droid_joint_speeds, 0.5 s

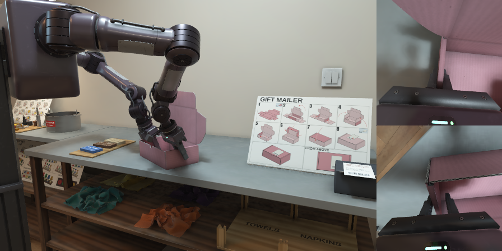R joints 83 34 -118 103 -50 -37 -22, 500 -133 44, 45 -3 -89, 8 100 1, 30. L joints 80 28 -116 94 -47 -33 -33, 522 97 23, 42 -2 -91, -5 -100 0, 9. Torso joints 845. Base. Camera -150 -1012 378, 60 78 -19, 79 -62 -2

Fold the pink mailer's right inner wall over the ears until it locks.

[0.30, 0.69, 0.27, 0.43, -0.06, 0.68, 0.22, 0.68, 0.00, 0.00, 0.00, 0.00, 0.00, 0.00, 0.00, 0.95, 0.000, 0.000, 0.000, -0.002]
